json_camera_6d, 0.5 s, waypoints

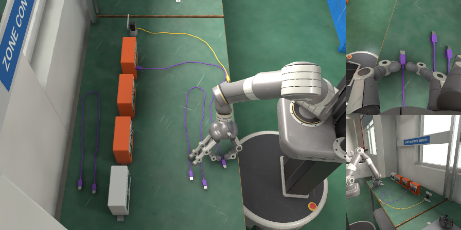R 202 182 1436, 2 94 35, -98 8 -18, 10, tips 0 -18 158, 30 125 156, 0 15 161, -30 125 156. Camera 2192, 1 -50 -87
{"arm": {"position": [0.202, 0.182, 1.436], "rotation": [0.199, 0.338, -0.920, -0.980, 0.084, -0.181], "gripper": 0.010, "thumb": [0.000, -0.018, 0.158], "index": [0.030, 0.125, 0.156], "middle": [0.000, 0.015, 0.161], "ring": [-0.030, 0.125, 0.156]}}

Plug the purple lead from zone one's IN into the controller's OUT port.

{"arm": {"position": [0.202, 0.182, 1.437], "rotation": [0.194, 0.337, -0.921, -0.981, 0.087, -0.175], "gripper": 0.000, "thumb": [0.000, -0.014, 0.156], "index": [0.030, 0.113, 0.166], "middle": [0.000, 0.008, 0.157], "ring": [-0.030, 0.117, 0.163]}}
